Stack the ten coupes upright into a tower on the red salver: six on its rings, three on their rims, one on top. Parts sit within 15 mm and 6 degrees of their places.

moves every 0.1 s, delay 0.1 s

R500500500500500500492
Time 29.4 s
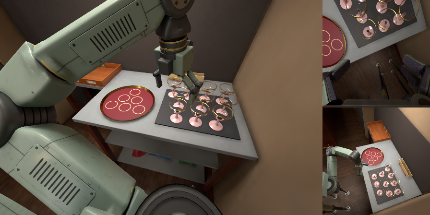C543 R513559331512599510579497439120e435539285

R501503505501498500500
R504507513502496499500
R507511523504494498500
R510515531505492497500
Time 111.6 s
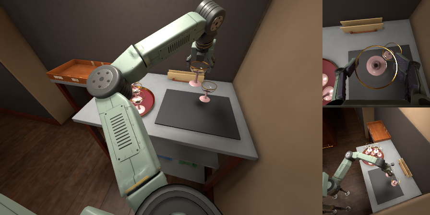C543 R543564393515586549596500471089e463547319

R445497497499482500500
R447498497500483500500
R447498497500482500500e478499482
R447498497499482501500
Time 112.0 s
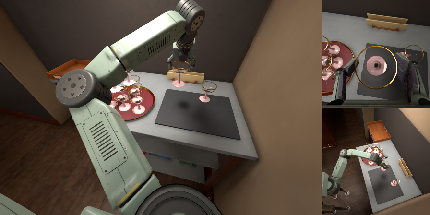C543 R519564392502586552600499498089e451546310

R447498497499482501500
R446498496500482500500
R446498496500482500500
R445498497500482501500
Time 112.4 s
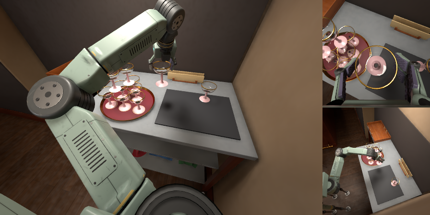C543 R499563390489586550598499522089e445545304

R446498497500482501500
R447499497500483500500
R448500496500483500500
R451503496500483500500
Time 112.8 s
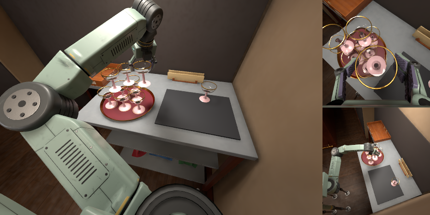C543 R472563389475586544587500550089e438544294

R459508497500486501500
R471513498500491501500
R483514499500494500500
R493512500e496509500
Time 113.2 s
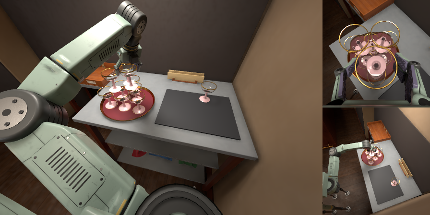C543 R459568388468586540578500563089e435546290

hold
R500502500
hold
hold
R499504500
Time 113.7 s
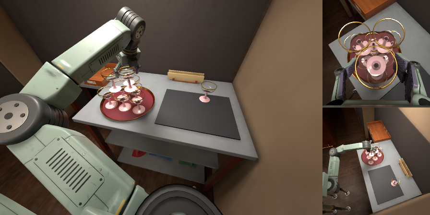C543 R458569388468586540578500563089e434547290

R497509501
R497510501
R499509501
R500506500
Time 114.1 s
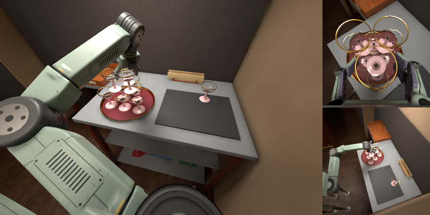C543 R457574388468586540578500563089e433549290

R500504500
hold
hold
R500501500500500500513
hold
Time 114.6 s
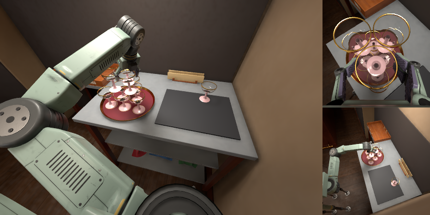C543 R457574388468586540578500563089e433550290

hold
hold
hold
hold
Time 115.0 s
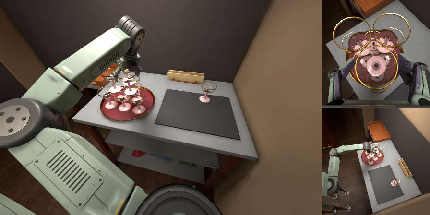C543 R457575388468586540578500563102e433550290

R501495500
R502486500
R507475501500501500500
R514466502500503500500
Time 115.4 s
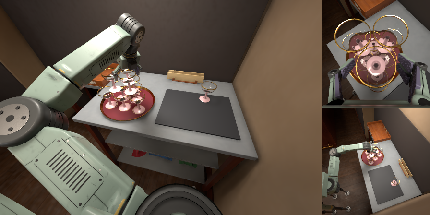C543 R458571388468586540578500563102e435547291

R526466503500506500500
R541476505500509500500
R549490506500511500500
R552501507500512500500
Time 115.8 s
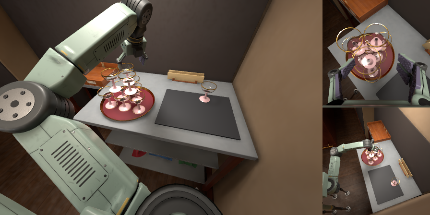C543 R469559390472586542583500556102e440542295

R551509507500512500500
R553514507500512500500
R551516506500511500500
R552516506500512500500
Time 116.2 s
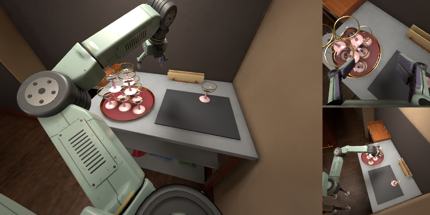C543 R494563393480586547592500539102e448542305

R551516506500512500500e517510522
R551517507501512499500
R552517507501512499500
R552517506500512500500
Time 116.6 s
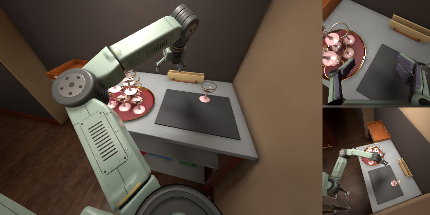C543 R517570396489586550598500522102e456546314

R552517506500512500500
R551516506500512500500
R551516506500512499500
R551516506501512499500
